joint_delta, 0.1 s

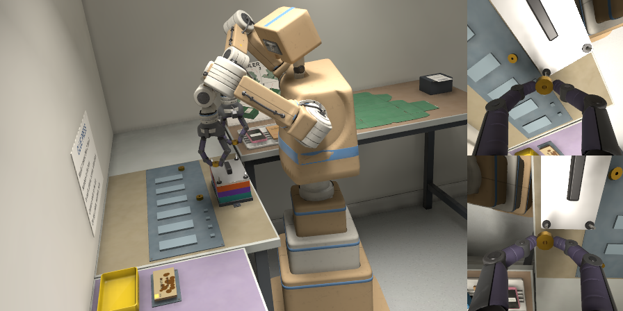R joints 146 2 -111 116 -48 40 -161, 281 -60 156, 0 0 -100, 98 17 0, 18, tips 0 -18 146, 0 17 146. L joints 135 12 -107 109 -69 36 168, 342 121 156, 0 -1 -100, -95 32 0, 19, tips 0 17 146, 0 -19 145. Torso joints 395. Base. Camera 176 1629 810, 6 -92 -39, -99 -2 -12

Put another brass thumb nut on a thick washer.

R500504500503500499500485t500512495i500481493 L500496501498500501501485t500489495i500517494 B502503509
